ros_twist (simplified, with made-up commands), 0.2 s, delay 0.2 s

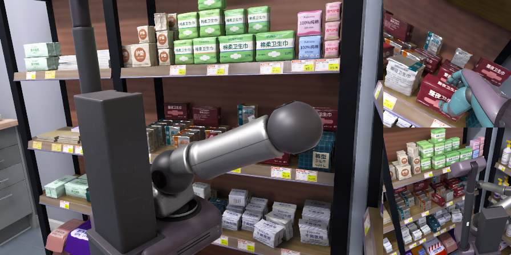R 542 18 957, 22 40 -89, 85 37 38, 38, tips 15 21 124, 21 73 126, 4 73 125, -12 71 122, -28 73 109. Base. Camera -391 -607 1330, 64 73 -25, 74 -67 -7

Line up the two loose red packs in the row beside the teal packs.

twist: {linear: {x: 0.000, y: 0.001, z: 0.056}, angular: {x: 0.00, y: 0.00, z: 0.00}}
gripper: {position: 0.012}
thumb: {thumb_x: -0.001, thumb_y: 0.007, thumb_z: -0.002}
index: {index_x: 0.000, index_y: -0.005, index_z: -0.001}
middle: {middle_x: 0.000, middle_y: -0.007, middle_z: 0.001}
ring: {ring_x: 0.000, ring_y: -0.007, ring_z: 0.000}
little: {little_x: -0.001, little_y: -0.007, little_z: 0.000}
cmd_vel: {linear: {x: 0.000, y: 0.000}, angular: {z: 0.00}}
